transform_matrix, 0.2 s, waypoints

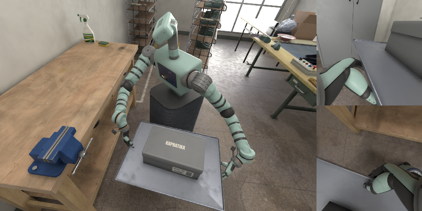R 538 174 676, -16 91 -39, 7 -38 -92, 0, tips 14 39 103, 18 49 105, 4 49 103. L 221 576 645, 43 -69 -58, -81 -58 8, 78, tips 15 6 103, 17 -79 106, 3 -90 105. Camera 771 634 1490, -50 -55 -67, -78 62 7
right matrix: 0.985 0.068 -0.160 0.538 0.173 -0.379 0.909 0.174 0.001 -0.923 -0.385 0.676; gripper: 0.000; thumb: 0.014 0.039 0.103; index: 0.018 0.049 0.105; middle: 0.004 0.049 0.103
left matrix: 0.395 -0.811 0.432 0.221 -0.439 -0.579 -0.687 0.576 0.807 0.082 -0.584 0.645; gripper: 0.078; thumb: 0.015 0.006 0.103; index: 0.017 -0.079 0.106; middle: 0.003 -0.090 0.105

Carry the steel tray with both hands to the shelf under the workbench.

right matrix: 0.984 0.070 -0.164 0.537 0.178 -0.377 0.909 0.175 0.002 -0.924 -0.383 0.653; thumb: 0.015 0.061 0.091; index: 0.017 0.028 0.094; middle: 0.004 0.032 0.092
left matrix: 0.399 -0.811 0.429 0.223 -0.452 -0.581 -0.677 0.576 0.798 0.076 -0.598 0.624; thumb: 0.016 0.005 0.103; index: 0.018 -0.080 0.106
